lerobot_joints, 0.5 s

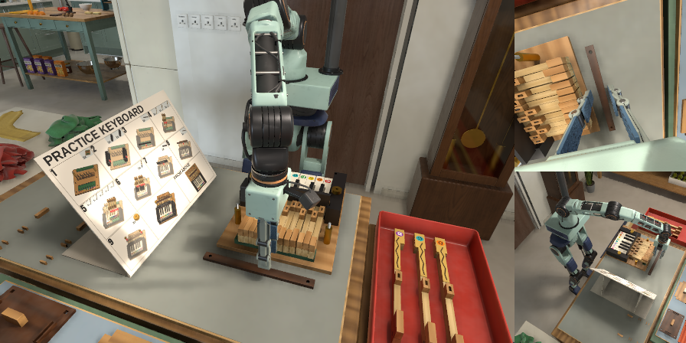R joints -5 70 20 49 -21 63 -70, 686 160 78, 0 1 -100, 100 4 1, 36. Torso joints 437. Base. Camera 1144 308 579, -79 -30 -54, -35 94 0
{"j1.pos": -5.3, "j2.pos": 70.0, "j3.pos": 20.5, "j4.pos": 49.3, "j5.pos": -21.2, "j6.pos": 63.3, "j7.pos": -70.2, "grip.pos": 26, "t1.pos": 437.0, "forward.pos": 0.0, "left.pos": 0.0, "turn_left.pos": 0.0}

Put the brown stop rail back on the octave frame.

{"j1.pos": -5.6, "j2.pos": 73.6, "j3.pos": 19.8, "j4.pos": 48.0, "j5.pos": -21.4, "j6.pos": 60.8, "j7.pos": -69.9, "grip.pos": 22, "t1.pos": 437.1, "forward.pos": 0.0, "left.pos": 0.0, "turn_left.pos": 0.0}
